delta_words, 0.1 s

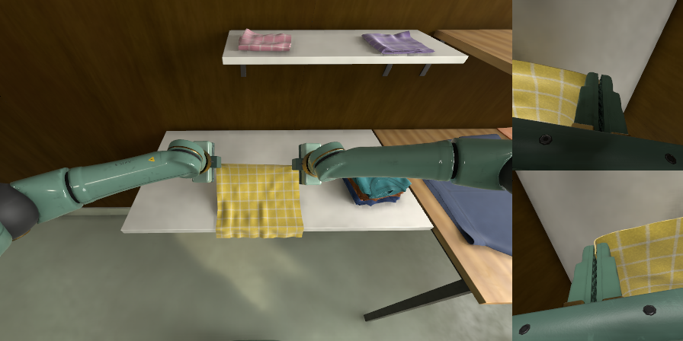R 133 474 449, -14 74 66, 1 67 -75, 2. L -132 473 457, 13 74 66, 1 -67 75, 2. Base. Head 0 48. Camera 1347, 0 74 67, 100 0 0

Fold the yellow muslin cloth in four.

R away 1 close 2 L away 1 close 2 B500500500
